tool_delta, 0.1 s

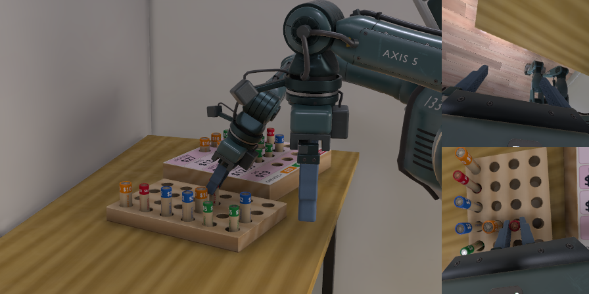R -12 512 1452, -45 88 18, 37 0 93, 18. L 111 318 873, 0 100 0, 13 0 99, 110. Base. Camera 583, 0 28 96, 100 0 0

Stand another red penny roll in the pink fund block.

R505500491500500500482 L500500500 B500500500
